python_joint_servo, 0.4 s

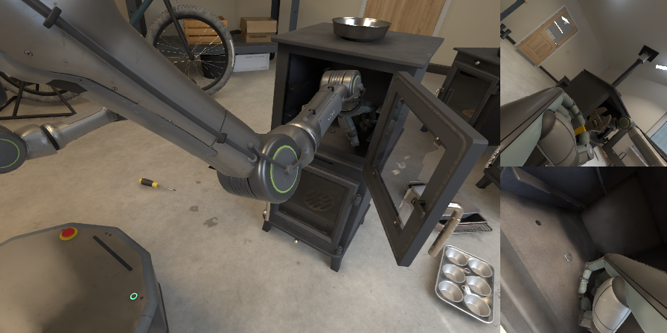R joints 34 21 69 8 -57 -16, 811 -436 510, 15 -38 -91, 97 23 6, 0, tips 15 42 129, 29 63 129, 7 53 90, -11 48 81, -25 48 72. L joints 6 -6 91 87 -51 -5, 581 -13 599, 0 -100 0, -98 0 -18, 4, tips 20 -39 129, 22 -68 130, 8 -53 74, -12 -52 66, -26 -50 60. Torso joints 461. Camera 55 -580 921, 66 46 -59, 59 -81 3
right.servo_j([0.585, 0.374, 1.200, 0.135, -1.003, -0.274])
right.gripper.move(0.000)
right.move_thumb(0.015, 0.042, 0.129)
right.move_index(0.029, 0.063, 0.129)
right.move_middle(0.007, 0.053, 0.090)
right.move_ring(-0.011, 0.048, 0.081)
right.move_little(-0.025, 0.048, 0.072)
left.servo_j([0.099, -0.113, 1.583, 1.513, -0.898, -0.096])
left.gripper.move(0.004)
left.move_thumb(0.020, -0.039, 0.129)
left.move_index(0.022, -0.068, 0.130)
left.move_middle(0.008, -0.053, 0.074)
left.move_ring(-0.012, -0.052, 0.066)
left.move_little(-0.026, -0.050, 0.060)
torso.move(0.461)

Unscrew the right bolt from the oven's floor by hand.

right.servo_j([0.588, 0.376, 1.191, 0.136, -0.997, -0.277])
right.gripper.move(0.002)
right.move_thumb(0.010, 0.040, 0.128)
right.move_index(0.032, 0.069, 0.129)
right.move_middle(0.007, 0.053, 0.089)
left.servo_j([0.099, -0.113, 1.584, 1.511, -0.899, -0.094])
left.gripper.move(0.000)
left.move_thumb(0.024, -0.063, 0.115)
left.move_index(0.028, -0.044, 0.112)
left.move_middle(0.008, -0.053, 0.075)
left.move_little(-0.025, -0.049, 0.061)
